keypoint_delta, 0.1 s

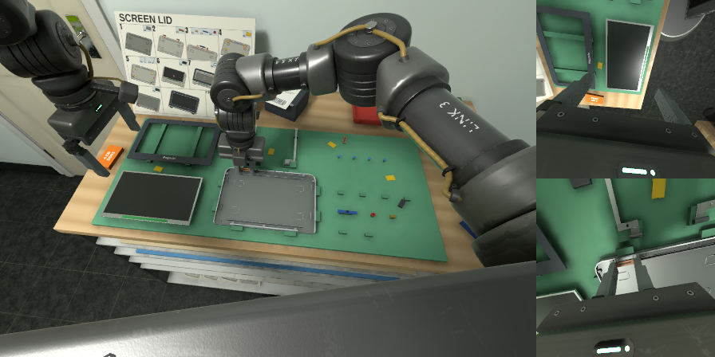R -65 584 400, 0 100 0, 99 0 -11, 29. L -300 392 323, 0 100 0, -22 0 -97, 110. Base. Head -7 58. Camera 626, 0 85 53, 100 0 0

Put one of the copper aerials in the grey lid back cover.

R500501500505501500495501501 B500500500 E501500
